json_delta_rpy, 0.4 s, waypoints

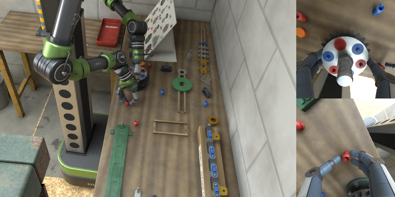R 207 -149 851, 0 0 -100, -92 39 0, 23, tips 0 -21 146, 12 20 147, -12 20 147. L 225 10 902, 0 0 -100, 23 -97 0, 104, tips 0 60 146, 12 -61 147, -12 -61 147. Base. Camera 341 -1113 1894, -2 69 -72, 99 12 8

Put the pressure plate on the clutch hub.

{"right": {"thumb": {"thumb_x": 0.0, "thumb_y": 0.1, "thumb_z": -0.1}, "index": {"index_x": 0.0, "index_y": -0.5, "index_z": 0.1}, "middle": {"middle_x": 0.0, "middle_y": 0.1, "middle_z": -0.1}}, "left": {"position": {"x": -0.3, "y": 0.4, "z": -8.7}, "rotation": {"roll": 0.3, "pitch": 0.1, "yaw": 0.3}, "grip": 0.71, "thumb": {"thumb_x": 0.0, "thumb_y": -30.7, "thumb_z": 0.1}, "index": {"index_x": 0.0, "index_y": 25.9, "index_z": 1.0}, "middle": {"middle_x": 0.0, "middle_y": 25.9, "middle_z": 1.0}}, "base": {"forward": 0.1, "left": 0.4, "turn_left": 0.0}}
